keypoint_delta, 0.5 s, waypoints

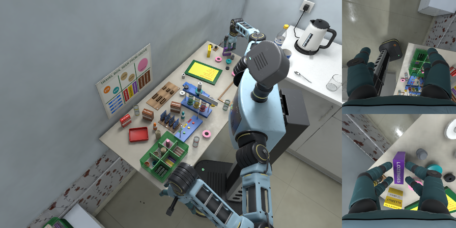R 445 1121 1390, -3 99 12, 18 12 -98, 25, tips 19 -21 130, 19 20 130, -19 22 130, -19 -22 130. L 44 871 230, 0 100 1, -89 0 47, 112, tips 19 66 131, 19 -66 131, -19 -66 131, -19 66 131. Base. Camera 1190, 1 82 57, 100 -1 0

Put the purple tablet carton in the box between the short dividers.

R500502500501500496499499504t500503501i500497500m500495500r500504501 L500500501500501498500499498 B500501500
